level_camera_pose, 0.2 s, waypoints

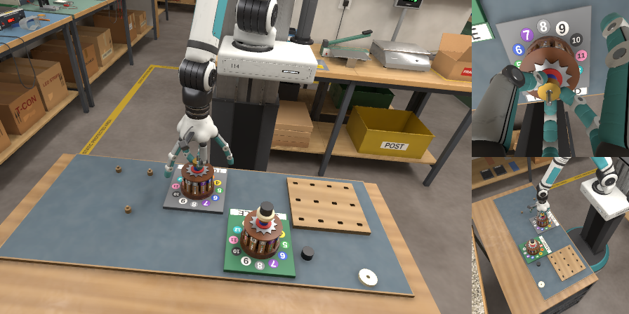R -65 510 642, 0 100 0, -40 0 92, 23, tips 0 -20 146, 89 -29 145, 11 15 146, -12 17 146, -89 -29 145. Base. Camera 639, 5 60 80, 100 -8 0
R484628410500600500460500592023t500500500i500500500m500500500r500500500l500500500 B500500500

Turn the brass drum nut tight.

R484628411500600500502500600009t500509496i501500500m495495497r502491496
